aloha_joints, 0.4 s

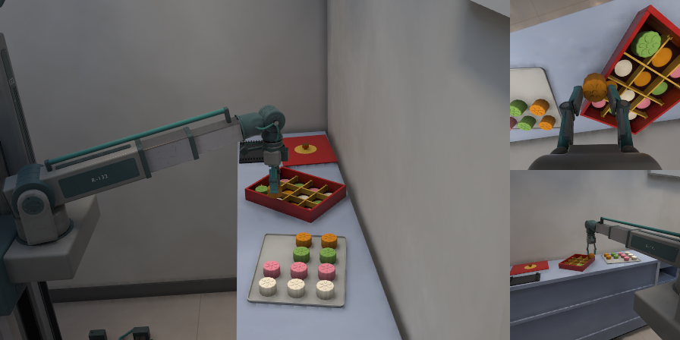R joints -16 98 126 126 0 -98 27, 731 188 108, 0 -1 -100, 20 98 0, 42. Torso joints 600. Base. Camera 671 -1398 938, 0 90 -44, 100 -3 -6
[-0.272, 1.705, 0.126, 0.126, -0.006, -1.704, 0.468, 0.44, 0.600, 0.000, 0.000, 0.000]

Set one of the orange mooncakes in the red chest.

[-0.418, 1.697, 0.146, 0.146, -0.002, -1.694, 0.614, 0.42, 0.600, 0.000, 0.000, 0.000]
